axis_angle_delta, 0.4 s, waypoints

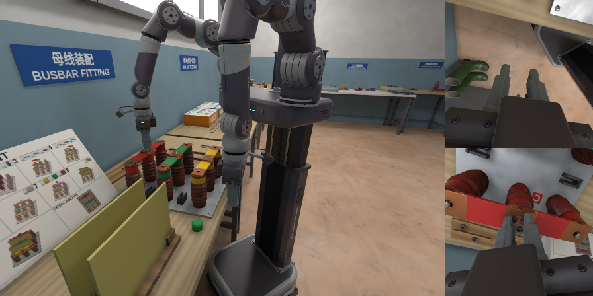R 460 -209 1027, 0 0 -100, 32 95 0, 16. L 324 227 983, 0 0 -100, -70 -72 0, 27. Base. Camera 618 631 1351, -49 -78 -39, -85 53 1

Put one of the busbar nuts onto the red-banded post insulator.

right position: 0.0 0.0 -0.7; rotation: 0.28 -0.30 -0.91 1.0; gripper: 0.9
left position: 0.0 0.0 0.0; rotation: -0.40 -0.91 0.07 1.0
base: 0.0 0.0 0.0
